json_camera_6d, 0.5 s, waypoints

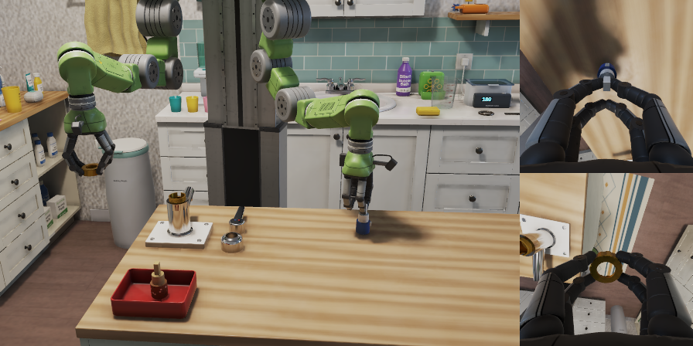R -409 -13 1268, 1 93 36, -99 5 -10, 27, tips 19 -21 146, 18 21 146, -18 23 145, -18 -24 146. L 247 83 1328, 2 93 36, -44 33 -84, 4, tips 19 10 146, 18 -10 146, -18 -6 146, -18 4 145. Base. Camera 633, -2 -93 -36
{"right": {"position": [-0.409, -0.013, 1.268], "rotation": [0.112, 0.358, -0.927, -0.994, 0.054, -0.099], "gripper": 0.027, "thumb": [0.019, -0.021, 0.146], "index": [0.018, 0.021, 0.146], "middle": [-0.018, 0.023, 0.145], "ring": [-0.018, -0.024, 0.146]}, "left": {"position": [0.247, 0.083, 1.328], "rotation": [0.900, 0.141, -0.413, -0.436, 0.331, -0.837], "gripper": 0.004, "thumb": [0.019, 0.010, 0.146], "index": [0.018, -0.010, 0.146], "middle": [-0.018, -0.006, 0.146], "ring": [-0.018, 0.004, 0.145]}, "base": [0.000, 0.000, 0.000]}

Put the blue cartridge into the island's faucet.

{"right": {"position": [-0.410, -0.014, 1.268], "rotation": [0.112, 0.358, -0.927, -0.994, 0.054, -0.099], "gripper": 0.012, "thumb": [0.018, -0.010, 0.142], "index": [0.022, 0.003, 0.140], "middle": [-0.014, 0.004, 0.138], "ring": [-0.014, -0.005, 0.139]}, "left": {"position": [0.246, 0.042, 1.312], "rotation": [0.900, 0.139, -0.413, -0.436, 0.329, -0.838], "gripper": 0.000, "thumb": [0.019, -0.013, 0.133], "index": [0.018, 0.024, 0.125], "middle": [-0.018, 0.025, 0.125], "ring": [-0.018, -0.026, 0.124]}, "base": [0.000, 0.000, 0.000]}
